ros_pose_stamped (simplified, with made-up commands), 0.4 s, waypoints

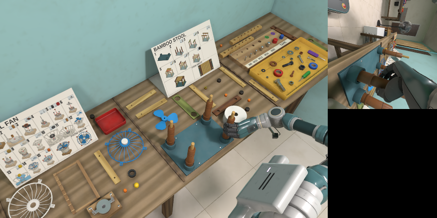R 438 -402 120, 83 14 -54, -19 98 -4, 24, tips 15 26 124, 21 67 126, 4 65 125, -13 60 122, -28 62 110. Base. Camera 82 274 1181, 47 -38 -80, -62 -79 0
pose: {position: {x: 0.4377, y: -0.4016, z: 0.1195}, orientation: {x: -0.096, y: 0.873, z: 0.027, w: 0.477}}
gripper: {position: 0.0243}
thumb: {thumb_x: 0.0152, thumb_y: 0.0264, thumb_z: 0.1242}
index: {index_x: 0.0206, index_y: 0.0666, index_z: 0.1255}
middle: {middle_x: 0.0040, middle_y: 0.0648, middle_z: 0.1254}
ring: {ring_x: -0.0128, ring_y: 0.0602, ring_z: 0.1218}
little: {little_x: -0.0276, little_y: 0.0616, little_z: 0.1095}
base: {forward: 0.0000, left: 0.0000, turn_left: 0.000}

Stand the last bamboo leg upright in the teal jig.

pose: {position: {x: 0.4377, y: -0.4016, z: 0.1115}, orientation: {x: -0.091, y: 0.875, z: 0.030, w: 0.474}}
gripper: {position: 0.0098}
thumb: {thumb_x: 0.0177, thumb_y: 0.0594, thumb_z: 0.1111}
index: {index_x: 0.0202, index_y: 0.0455, index_z: 0.1182}
middle: {middle_x: 0.0048, middle_y: 0.0562, middle_z: 0.1222}
ring: {ring_x: -0.0124, ring_y: 0.0569, ring_z: 0.1207}
little: {little_x: -0.0274, little_y: 0.0606, little_z: 0.1090}
base: {forward: 0.0001, left: 0.0007, turn_left: 0.001}
